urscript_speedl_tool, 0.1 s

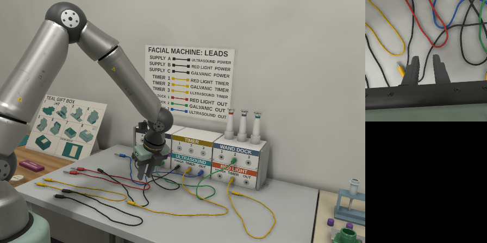R -108 429 943, -24 93 29, 77 0 64, 23. Base. Camera 509, 1 25 97, 100 -4 0

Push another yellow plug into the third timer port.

speedl(in_tool([-0.043, -0.132, -0.002, 0.26, -0.06, -0.65]), a=5)
rq_move(201)
set_base([0.000, 0.000, 0.00])
